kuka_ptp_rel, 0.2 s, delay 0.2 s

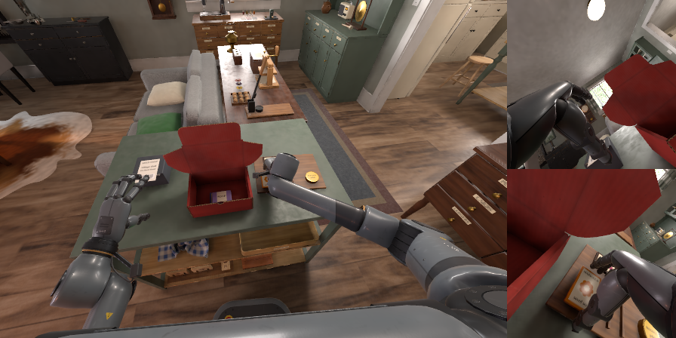R joints 29 37 -54 99 13 -65 64, 589 -104 35, 0 2 -100, 100 1 0, 96, tips 17 -11 122, 29 105 124, 6 106 125, -18 106 121. L joints -46 17 -2 130 -29 12 45, 424 289 192, 82 -12 -56, -56 8 -83, 96, tips 17 13 122, 29 -106 123, 6 -107 125, -18 -107 121. Torso joints 700. Base. Head -4 50. Camera 127 -5 650, 64 -4 -77, -7 -100 0

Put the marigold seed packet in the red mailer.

R: PTP_REL {A1 0.00, A2 -0.14, A3 -0.07, A4 -0.26, A5 -0.09, A6 0.16, A7 0.03}
R: GRIP(88.2)
R: SET_thumb({thumb_x -0.1, thumb_y 10.1, thumb_z 2.0})
R: SET_index({index_x -0.3, index_y -3.9, index_z 0.9})
R: SET_middle({middle_x 0.0, middle_y -3.0, middle_z -0.2})
R: SET_ring({ring_x 0.2, ring_y -2.9, ring_z 0.0})
